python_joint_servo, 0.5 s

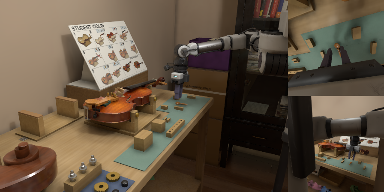R joints 84 96 -96 117 -83 78 -139, 636 -169 34, 2 10 -99, -16 -98 -10, 26. Torso joints 626. Base. Camera 362 1058 464, 33 -89 -33, -94 -35 0
arm.servo_j([1.466, 1.671, -1.676, 2.040, -1.451, 1.365, -2.424])
arm.gripper.move(0.026)
torso.move(0.626)
base.move(0.000, 0.000, 0.000)

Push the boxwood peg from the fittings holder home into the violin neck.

arm.servo_j([1.341, 1.743, -1.786, 2.085, -1.625, 1.405, -2.335])
